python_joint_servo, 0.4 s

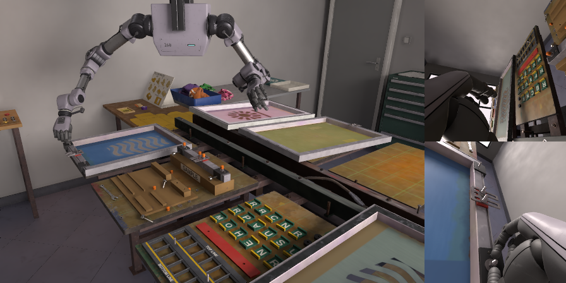R joints -33 57 90 71 -22 -21, 308 -564 37, 0 0 -100, 99 16 0, 4, tips 16 33 108, 22 60 110, 5 43 74, -11 40 66, -27 38 59. L joints -24 35 132 -11 -51 4, 427 413 282, 42 53 -74, -90 36 -26, 96, tips 15 12 123, 26 -105 124, 5 -106 125, -16 -106 122, -40 -102 103. Torso joints 707. Base. Camera 1821 337 668, -93 -9 -36, -10 100 0
right.servo_j([-0.571, 0.995, 1.579, 1.240, -0.379, -0.359])
right.gripper.move(0.004)
right.move_thumb(0.016, 0.033, 0.108)
right.move_index(0.022, 0.060, 0.110)
right.move_middle(0.005, 0.043, 0.074)
right.move_ring(-0.011, 0.040, 0.066)
right.move_little(-0.027, 0.038, 0.059)
left.servo_j([-0.417, 0.610, 2.307, -0.184, -0.898, 0.065])
left.gripper.move(0.096)
left.move_thumb(0.015, 0.012, 0.123)
left.move_index(0.026, -0.105, 0.124)
left.move_middle(0.005, -0.106, 0.125)
left.move_ring(-0.016, -0.106, 0.122)
left.move_little(-0.040, -0.102, 0.103)
torso.move(0.707)
base.move(0.000, 0.000, 0.000)

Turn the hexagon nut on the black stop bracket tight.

right.servo_j([-0.341, 1.014, 1.350, 1.800, -0.826, -1.319])
right.move_middle(0.005, 0.044, 0.074)
right.move_ring(-0.012, 0.040, 0.066)
right.move_little(-0.027, 0.038, 0.060)
